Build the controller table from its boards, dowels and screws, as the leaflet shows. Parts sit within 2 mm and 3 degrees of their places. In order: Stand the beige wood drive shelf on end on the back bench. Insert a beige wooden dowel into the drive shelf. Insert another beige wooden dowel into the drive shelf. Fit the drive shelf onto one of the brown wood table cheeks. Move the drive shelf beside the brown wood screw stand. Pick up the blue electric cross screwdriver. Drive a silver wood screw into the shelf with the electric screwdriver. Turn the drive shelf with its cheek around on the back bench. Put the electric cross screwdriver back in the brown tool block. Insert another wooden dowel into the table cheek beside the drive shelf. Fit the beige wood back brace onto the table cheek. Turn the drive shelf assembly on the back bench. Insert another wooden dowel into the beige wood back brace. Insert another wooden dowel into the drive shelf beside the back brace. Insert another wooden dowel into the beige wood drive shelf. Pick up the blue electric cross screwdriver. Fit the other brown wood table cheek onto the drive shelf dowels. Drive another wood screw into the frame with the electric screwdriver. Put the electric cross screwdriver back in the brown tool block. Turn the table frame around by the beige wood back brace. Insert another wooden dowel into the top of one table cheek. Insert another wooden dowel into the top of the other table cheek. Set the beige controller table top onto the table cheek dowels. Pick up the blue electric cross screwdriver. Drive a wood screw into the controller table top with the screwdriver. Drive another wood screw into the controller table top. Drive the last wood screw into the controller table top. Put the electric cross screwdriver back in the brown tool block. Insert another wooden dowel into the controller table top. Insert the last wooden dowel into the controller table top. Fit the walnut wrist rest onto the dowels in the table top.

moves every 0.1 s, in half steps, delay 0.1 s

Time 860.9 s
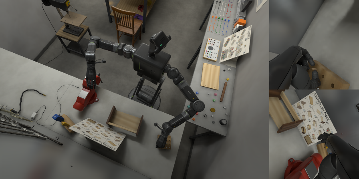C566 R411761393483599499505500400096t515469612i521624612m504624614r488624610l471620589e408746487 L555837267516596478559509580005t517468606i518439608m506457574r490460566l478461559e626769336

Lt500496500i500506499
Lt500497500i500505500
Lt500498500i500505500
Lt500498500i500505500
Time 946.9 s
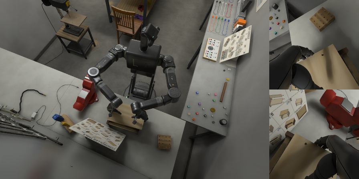C566 R453800333529594481412534534096t515488623i521605624m504607625r488607622l472604602e417740397 L507800317466594499408467520096t516512623i521395624m504394625r488393622l472396602e573740349

hold
hold
Lm499527500
hold
hold
Ri498487503r499479503
hold
hold
hold
Lr499521503
Rr500479503
hold
hold
Ri499486503
Lr500521503
hold
hold
Ri500487503
Rr501479503 Lr501520503
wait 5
Ri498487503r500479503
hold
Rr499479503
Lm500527500
Rm499472500
hold
hold
Rm500472501
hold
R526496489r501479502 L466496508r500520503
R515498478497502491500i500487503 L461498493503500509500
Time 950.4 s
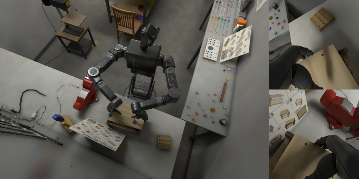C566 R453800333529594481412534533096t515488623i520605624m503607625r487607622l472604602e417740397 L507800317466594499408467520096t516512623i521395624m504394625r488393621l472396602e573740350

R507498466i500487503 L454498480503502509500
R504500460499502490500r501481503 L450500476505502509500m500526501
R507502466 L452502482
R515504475m500475500 L458506493
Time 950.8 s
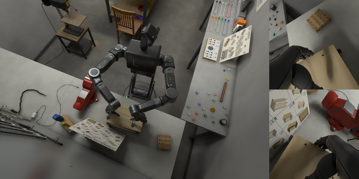C566 R449800328529594482412534535096t515488623i521603625m504605626r487605621l472604602e419741395 L504800311466594501408466520096t516512623i521396625m504395625r488394622l472396602e567741349

R523504486r500483503 L466506505
R528506492m500476500 L470508512m500524501r499518503
R531508495r500484503 L473508515
R531506495 L474506513r500517503
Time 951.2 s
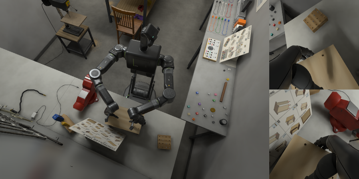C566 R447803325529594482413534535096t515488623i521603625m504604626r488605622l472604602e419743395 L501802308466594502408466520096t516512623i521397625m504395625r488395622l472396602e564743350

R531504495m500477500r500484503 L474504513r500517503
R531504495r500485503 L474504513m500523501
R531504495m500478500 L473504515r500516503
hold
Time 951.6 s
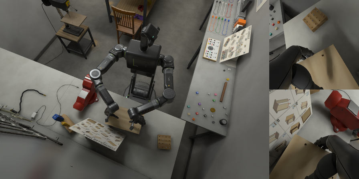C566 R447804325529594482413534535096t515488623i521603625m504604626r487605622l472604602e420744394 L502804308466594501408466520096t516512623i521397625m504395626r487395622l472396602e564744349

Rr500486503
Rm500479501 Lm499522501
Rr500486503 Lr500515503
Rr500487503
Rm500480501
Lm500521501
Lr500514503
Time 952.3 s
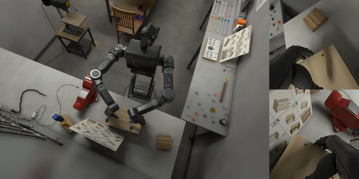C566 R447805325529594482413533535096t515488623i521603625m504605625r487606622l472604602e420744394 L501804308466594501408467520096t516512623i521397625m504395625r488394622l472396602e563744349

Ri499488503m500480501r500488502
Rm500481501 Lm499520501
hold
hold
Lr500513503
Rm500481502
Rr501488503 Lm499519501
hold
Rm500481501
Rr500488502
Li499512503m500519501r500513503
Lm500518501
Lr500512503
hold
hold
Rm500482501
hold
Rr500489503
hold
hold
Rm500482502
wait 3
Lm499518502r499513502
hold
hold
R527506496 L476508515
R527512496r500488502 L476514515r500513503
